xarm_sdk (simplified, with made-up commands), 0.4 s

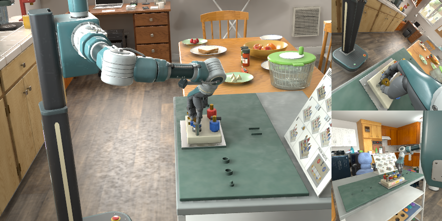R 362 -391 918, -1 -1 -100, -5 100 -1, 15, tips 15 31 124, 24 60 125, 7 63 126, -9 41 58, -21 40 53. Base. Camera -216 -1800 1548, 29 88 -36, 94 -33 -5
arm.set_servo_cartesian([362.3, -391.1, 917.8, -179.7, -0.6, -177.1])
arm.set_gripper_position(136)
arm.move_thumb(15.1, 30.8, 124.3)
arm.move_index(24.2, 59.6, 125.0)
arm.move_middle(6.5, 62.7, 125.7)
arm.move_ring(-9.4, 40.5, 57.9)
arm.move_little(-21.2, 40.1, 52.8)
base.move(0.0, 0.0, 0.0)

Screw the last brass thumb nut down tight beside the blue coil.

arm.set_servo_cartesian([362.9, -389.6, 917.6, -179.7, -0.5, -226.9])
arm.set_gripper_position(0)
arm.move_thumb(17.2, 53.3, 116.8)
arm.move_index(22.1, 50.0, 122.0)
arm.move_middle(5.5, 51.2, 120.7)
arm.move_ring(-9.9, 41.4, 56.6)
arm.move_little(-21.3, 41.4, 51.2)
base.move(0.0, -0.1, 0.0)
